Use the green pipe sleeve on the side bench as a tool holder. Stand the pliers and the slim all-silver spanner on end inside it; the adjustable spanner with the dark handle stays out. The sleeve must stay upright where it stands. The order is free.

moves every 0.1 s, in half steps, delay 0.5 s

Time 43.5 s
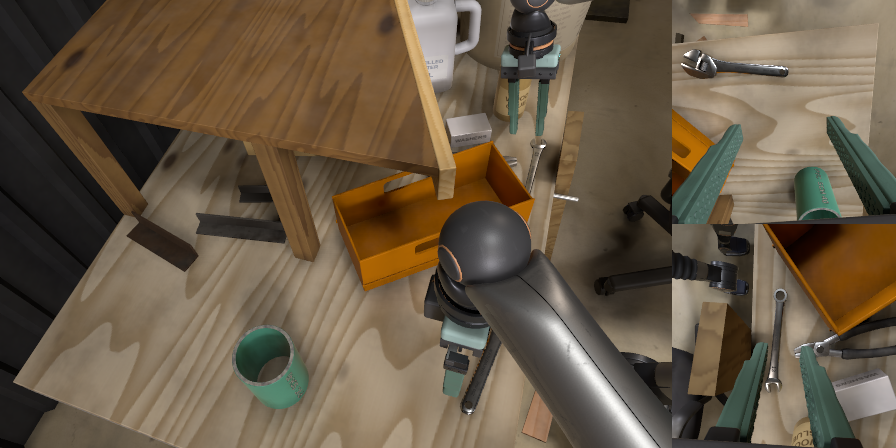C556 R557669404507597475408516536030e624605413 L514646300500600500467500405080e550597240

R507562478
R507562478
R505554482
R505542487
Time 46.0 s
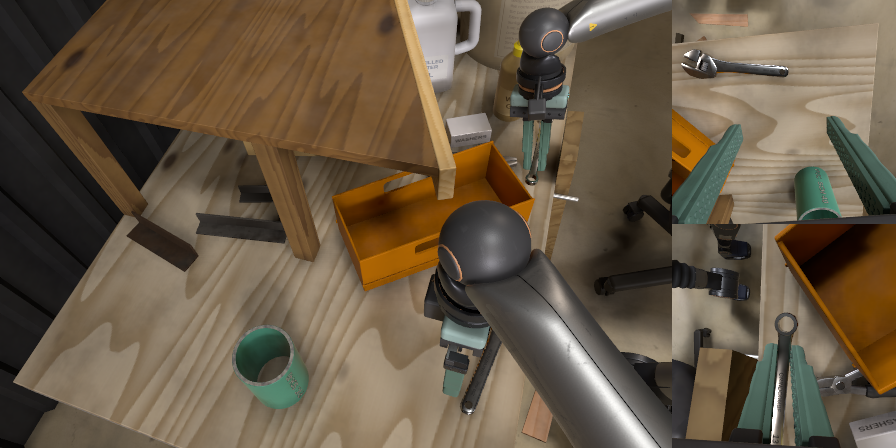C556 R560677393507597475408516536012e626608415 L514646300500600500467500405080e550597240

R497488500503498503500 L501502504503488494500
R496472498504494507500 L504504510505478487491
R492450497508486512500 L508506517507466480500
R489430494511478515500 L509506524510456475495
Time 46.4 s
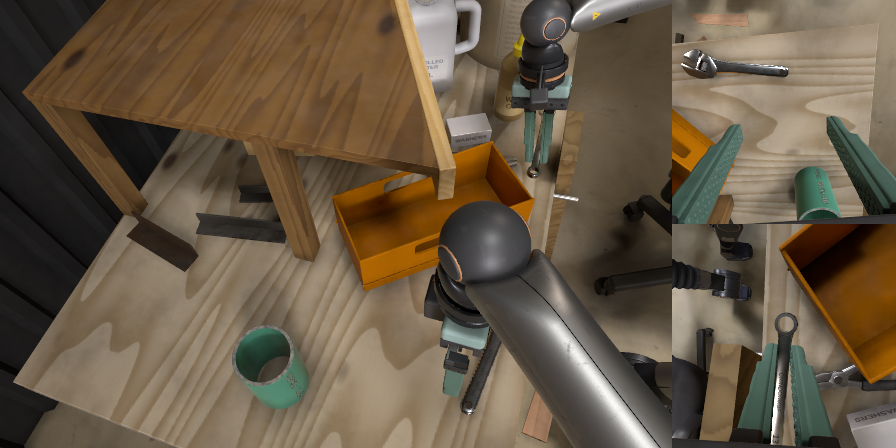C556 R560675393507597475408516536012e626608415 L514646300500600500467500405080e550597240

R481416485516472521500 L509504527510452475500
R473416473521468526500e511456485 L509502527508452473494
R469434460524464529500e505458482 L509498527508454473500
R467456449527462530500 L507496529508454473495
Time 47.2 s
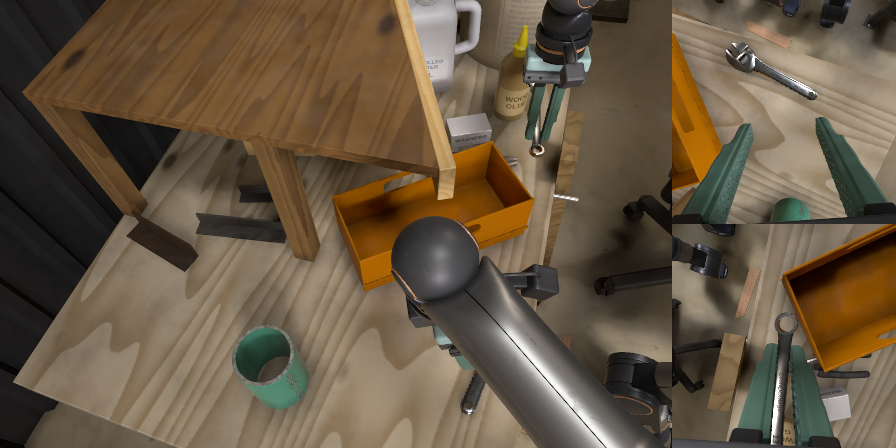C556 R555653389491599491401492512012e629597412 L516647307522596515516511402058e548603246

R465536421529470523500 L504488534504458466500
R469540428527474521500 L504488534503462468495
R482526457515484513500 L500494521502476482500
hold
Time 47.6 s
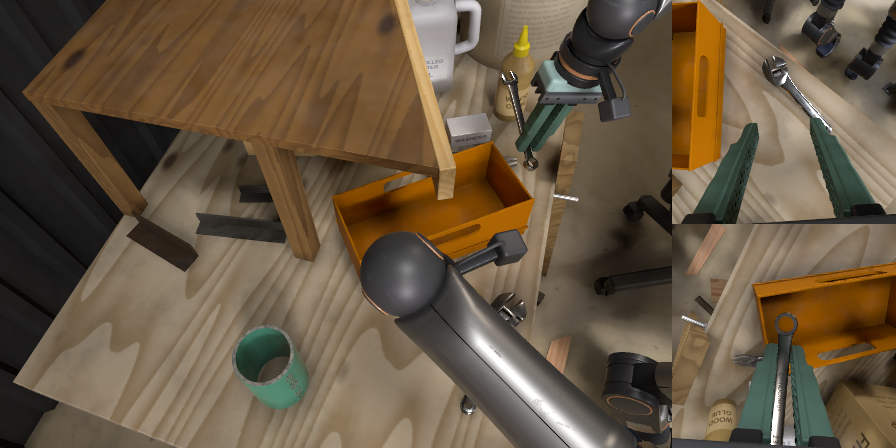C556 R547650375470595507406472481012e625592407 L517646315534589529551508414047e548606250

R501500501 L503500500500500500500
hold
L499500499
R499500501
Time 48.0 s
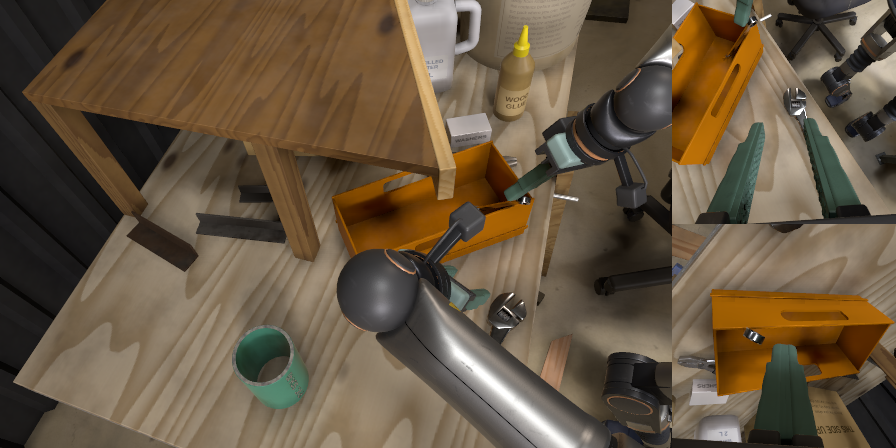C556 R540658359453586518418465455000e616589398 L518643322543579543575495434036e547609253

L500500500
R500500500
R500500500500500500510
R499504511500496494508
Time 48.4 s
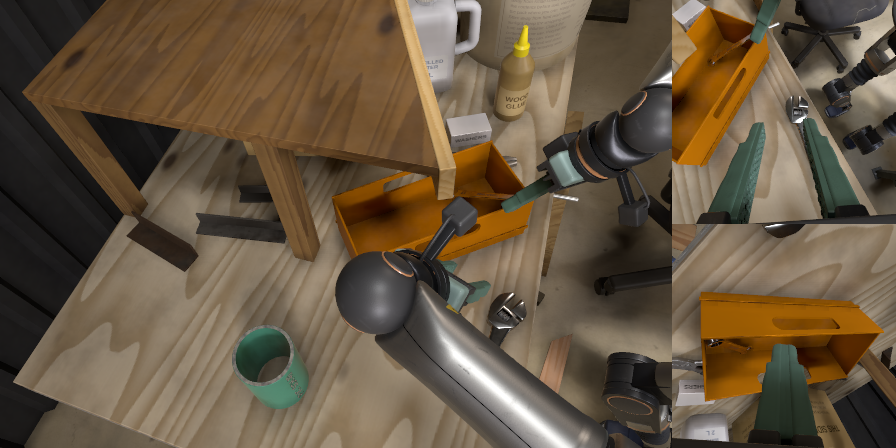C556 R540658359452586518419464454000e616589399 L518643322543579544575495435036e547609252

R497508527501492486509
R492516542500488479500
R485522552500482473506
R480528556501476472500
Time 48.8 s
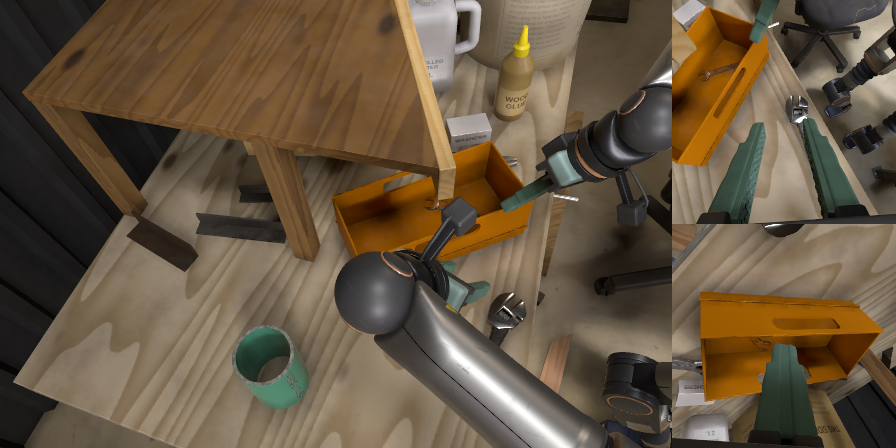C556 R539658359452586518419464455000e616589399 L518643322543579544575495434036e547609252

R478530556501472475506
R476536551501468475500
R477540546501466475505
R484546536498464474500
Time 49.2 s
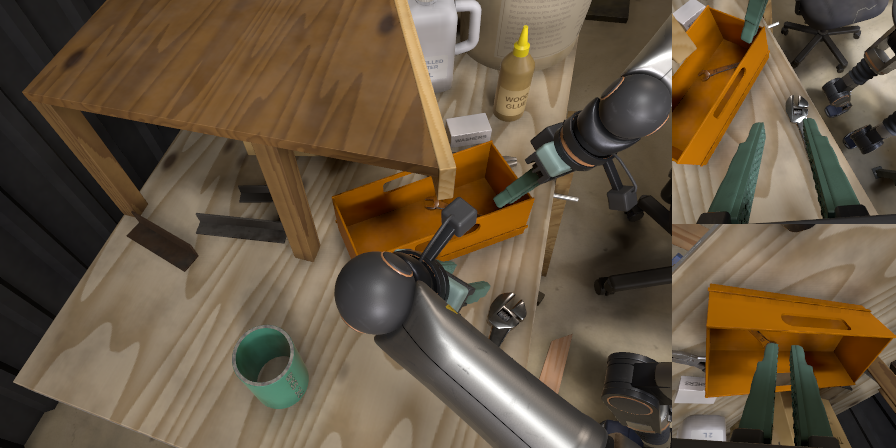C556 R538661365461591515418474449015e615594401 L518643322543579544575495434036e547609252

R493552528497464476500
R502554517495466477500
R511550506494470478500
R516540499492476483500
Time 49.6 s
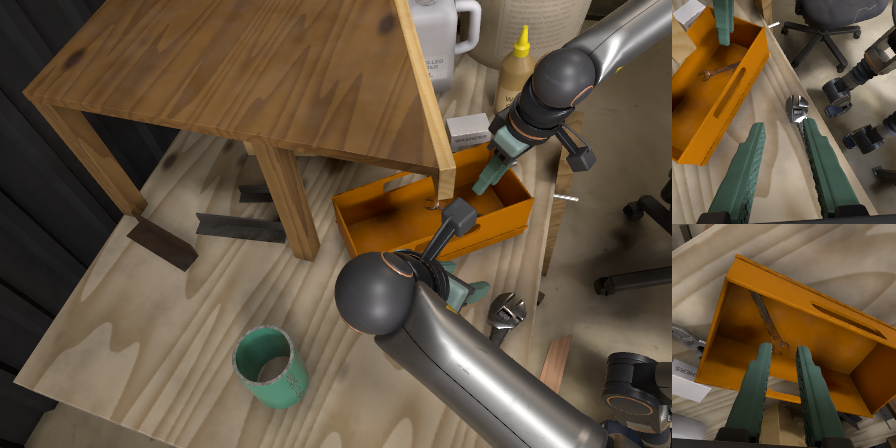C556 R533668377478597509428490432027e610602401 L518643322543579544575495434036e547609252

R514526498495484488500
R509514498497492494500
hold
hold
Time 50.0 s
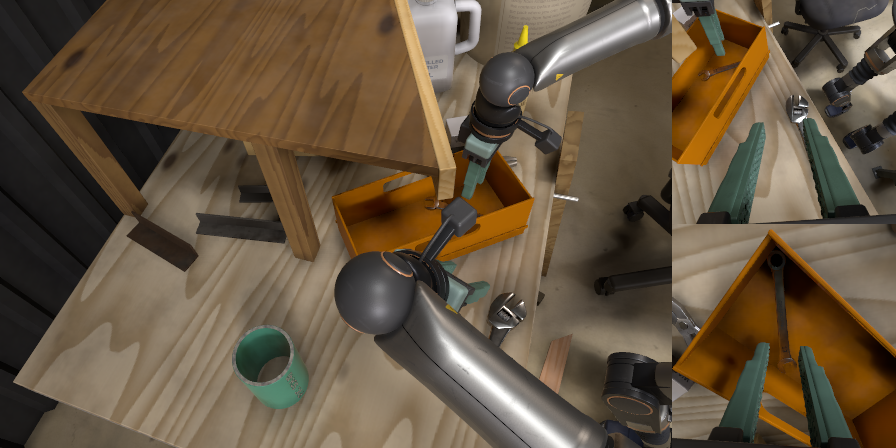C556 R532679382495600502447499415028e603611399 L518643322543579544575495434036e547609252

R504512496501500501500
R509528492503498503500
R512542492503498503500
R510548493501498504500e504510507
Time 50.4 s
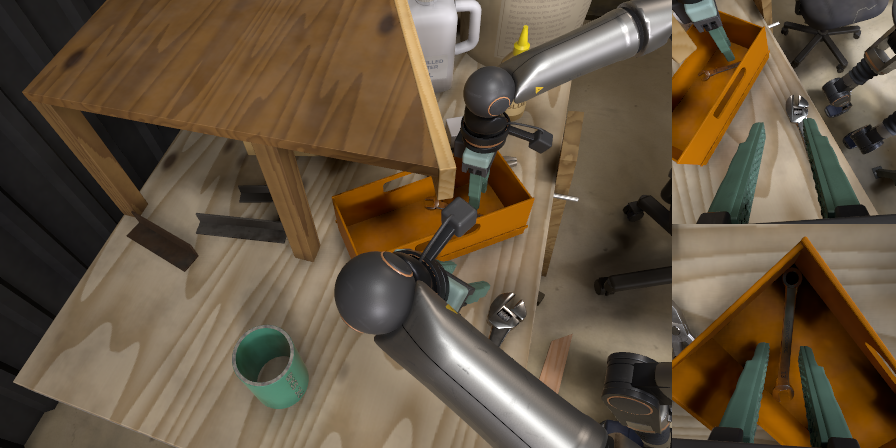C556 R535684382503600498455499411028e602614398 L518643322543579544575495434036e547609252

R507544493
R504534496
R501522499
R500512500500500500472
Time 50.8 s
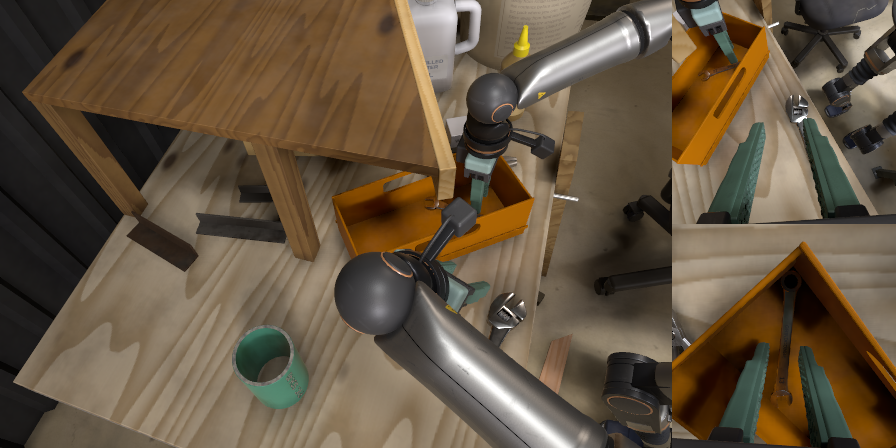C556 R536688381502600499456500410028e603615400 L518643322543579544575495434036e547609252

hold
hold
R501510501
R501508501
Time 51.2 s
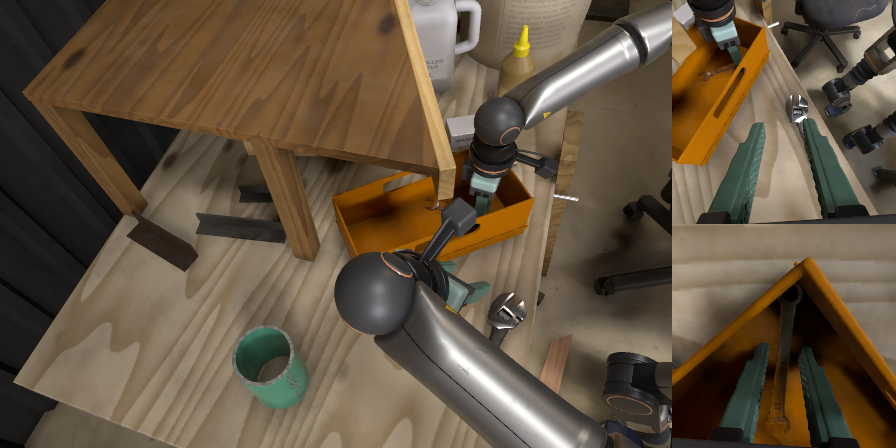C556 R537697380500600500457500410028e603617400 L518643322543579544575495434036e547609252

R499500501501496499500
R497486500501490499500
R490456498500484500500
R487428495500478500500
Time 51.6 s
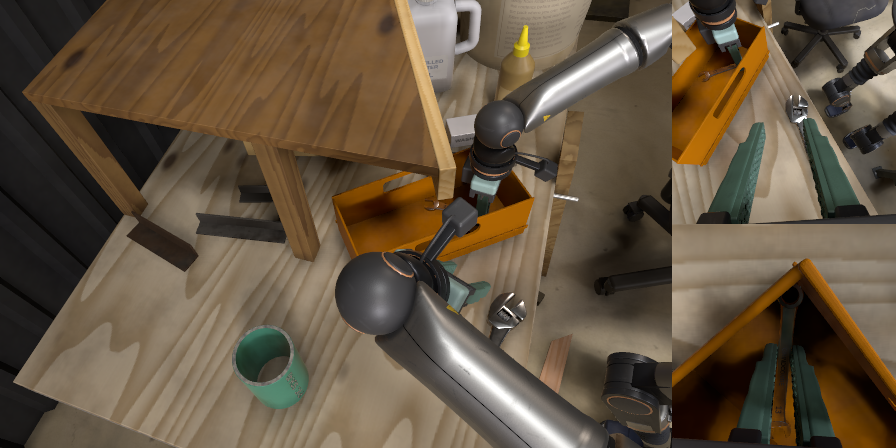C556 R537697379500600500457499410012e603617400 L518643322543579544575495434036e547609252

R487416495500480500500
R492414497500486500500
R496416498500492500500
R497416500
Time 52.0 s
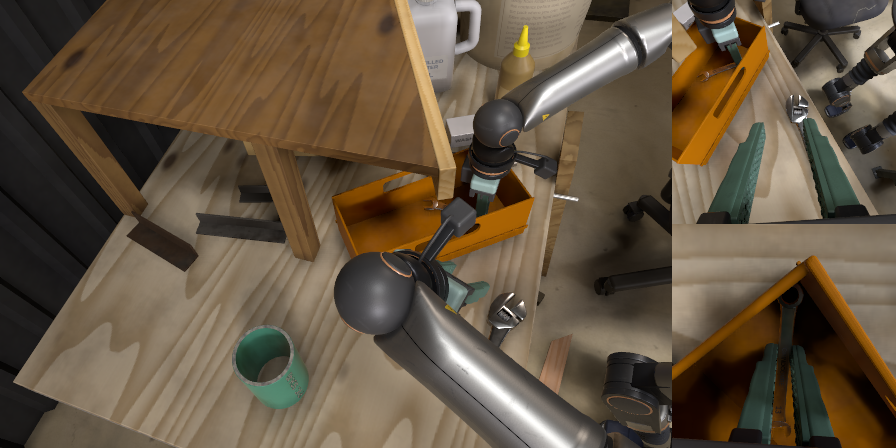C556 R536693379500600500463500407012e603616400 L518643322543579544575495434036e547609252

R499434499
R499456501e503476492
R500480500
hold
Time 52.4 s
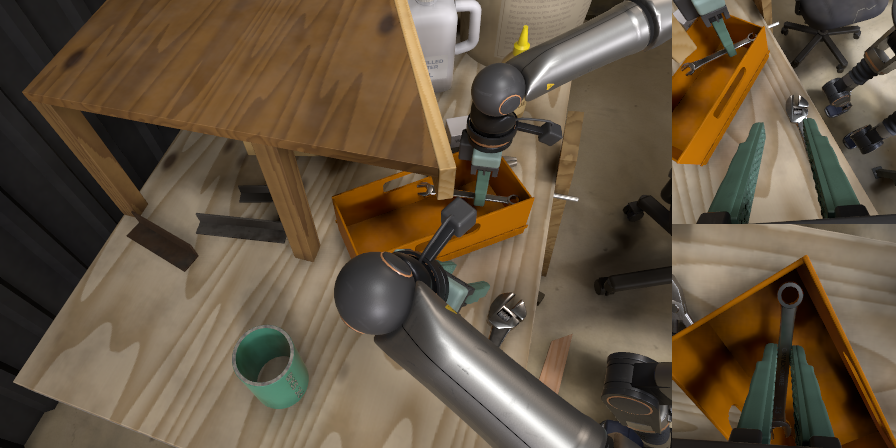C556 R535674379500600500474500403012e603609398 L518643322543579544575495434036e547609252

R500500500
hold
L500500500501498499494
R502494493500502503500 L497502500503492492500
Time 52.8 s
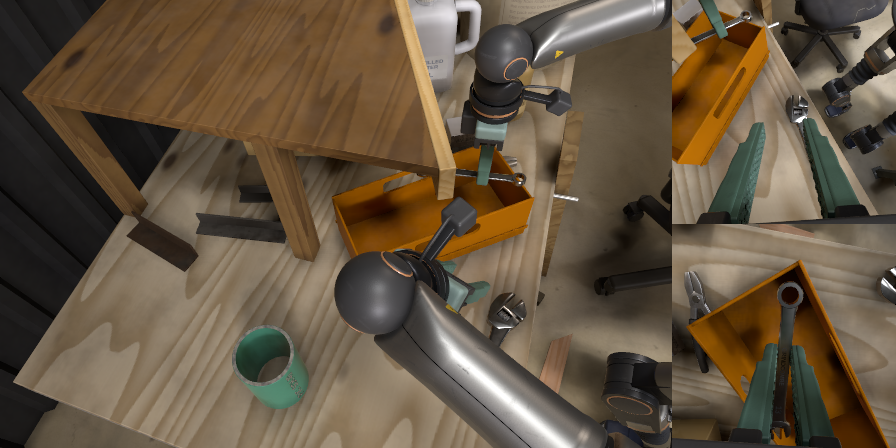C556 R534664379500600500474500403012e604604396 L518643322543579544575495434036e547609252

R504486483498504507500 L491508502505484482500
R503476468499506514500 L486510505507474475500
R499470455502508523500 L480510508508464471500
R493476442504508531500 L474508510507460469500
R486488431504506537500 L470506511506460468500
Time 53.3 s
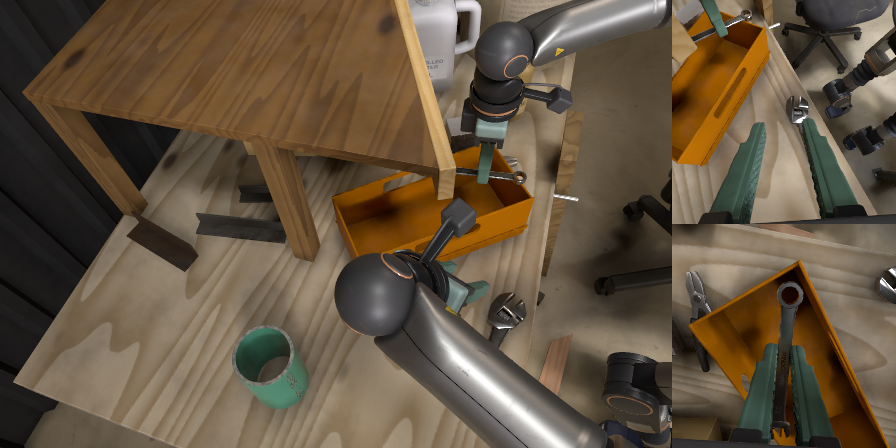C556 R535663378499600500474500404012e604603397 L518643322544577546577494436030e547610252

R478504431505504538500 L471504513506462468500
R473514432507500540500e496482484 L475504512506464465500
R471520432507498537500 L478504509505468463500
R473524435507498537500 L483502508505470461500
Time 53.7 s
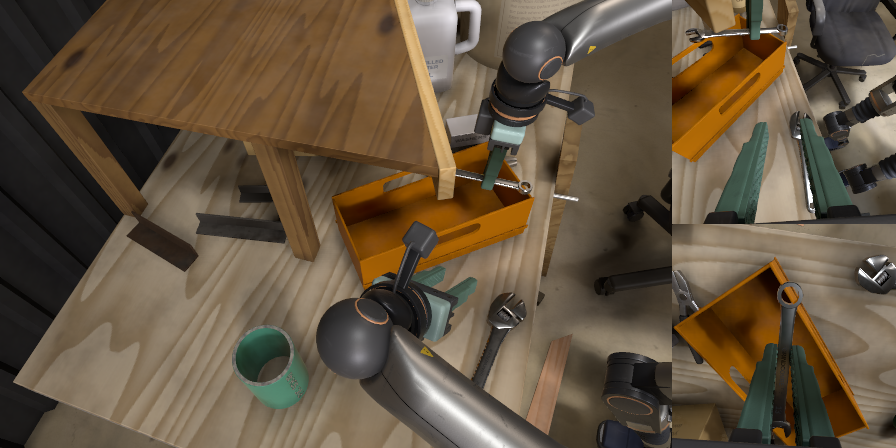C556 R534658368483599502469497405012e609599399 L514645324546565561587479456030e545616248

R476526435505496536500 L487502506503474462500
R478522434503496533500 L490502504501482469500
R482518438502496528500 L494502503501488477500
R486514443502496526500 L497502503502492485500
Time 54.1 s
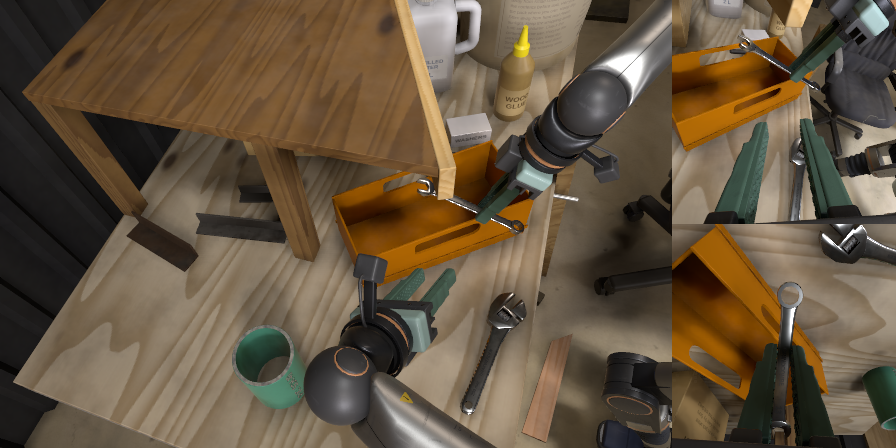C556 R529661354456589507470493405012e609595396 L508646326543551575588457479030e544621246

R491510454500498521500 L500500500500496492500
R493504463501500516500
R497502473499500511500 L500500500
R498502480500498508500
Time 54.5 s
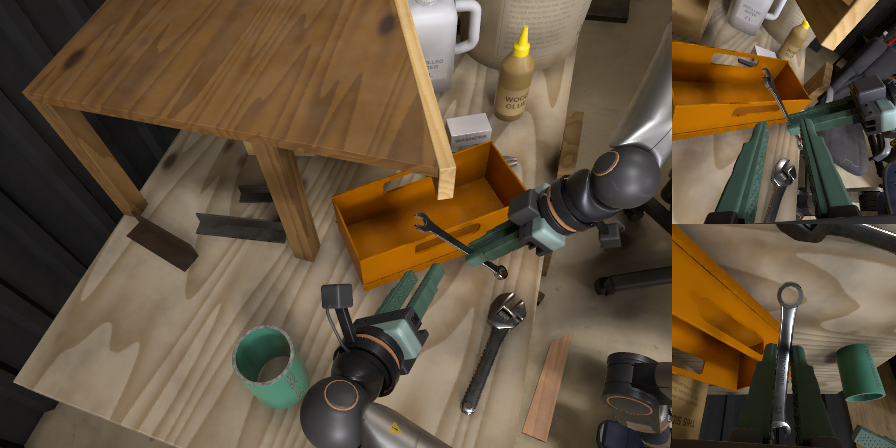C556 R524666339435576508475489404012e602596389 L506647327542539582577437491030e544626244

hold
R499500499
hold
hold
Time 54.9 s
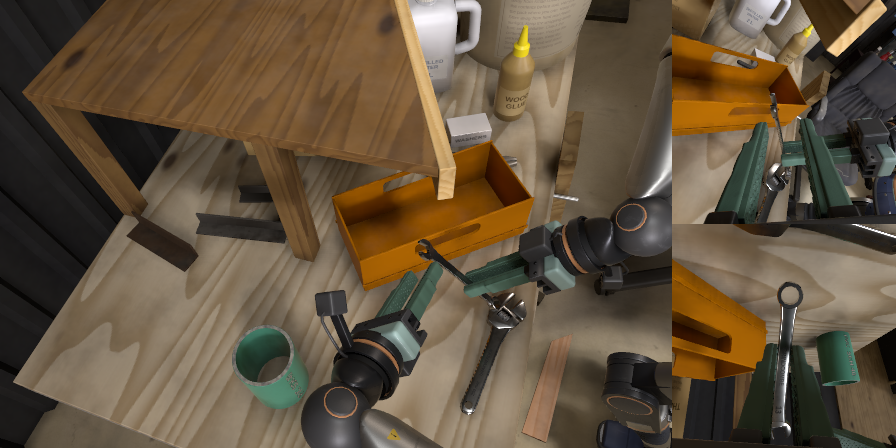C556 R523667331426567508477486404012e598598384 L506647327542537583575434492030e544626244

L504508513
L507516526499498499500
L514524539
L516526545500500497500
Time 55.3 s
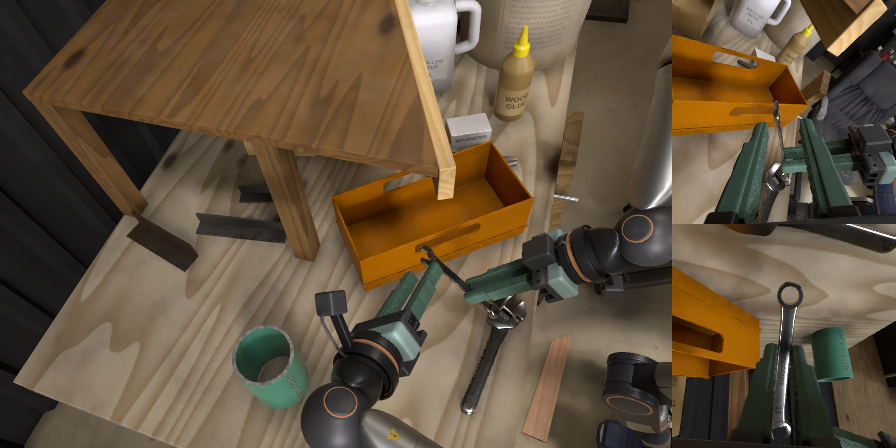C556 R522668330425566507478486403012e597598383 L506647327542537583575434492030e544626244

L516522542
L513516532
L510510520
L506506513500500500470
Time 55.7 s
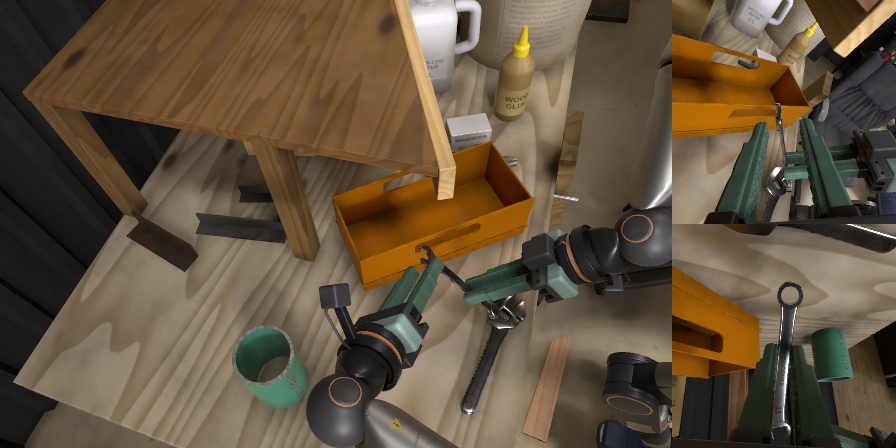C556 R522668330425566507478486403012e597598383 L507650332541538583575434493030e544628246

L504504507
L501502501
hold
hold
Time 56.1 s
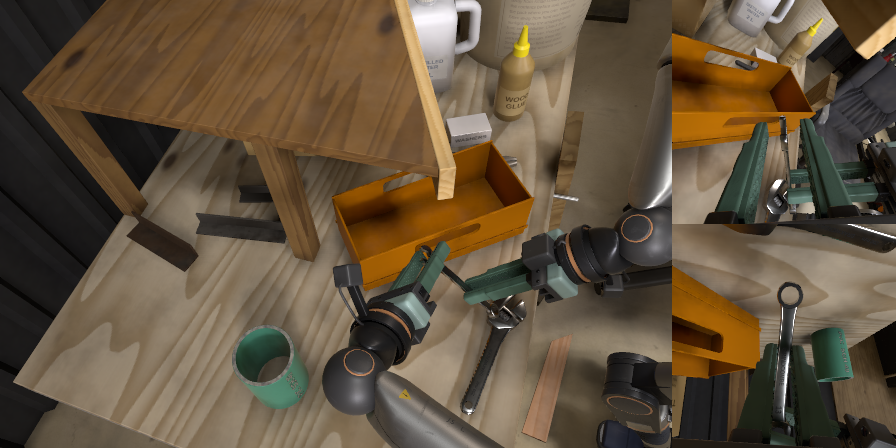C556 R522668330425566507478486403012e597598383 L510654339542537583574433493030e544630250

hold
hold
hold
R500500500500502500518
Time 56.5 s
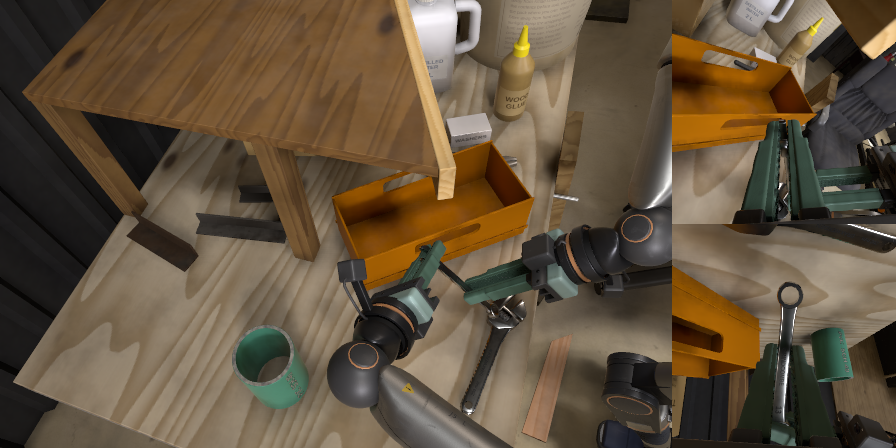C556 R522668330425566507478486403012e597598383 L511654340542537583574433493005e544630250

hold
hold
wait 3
R510492499
R527478497
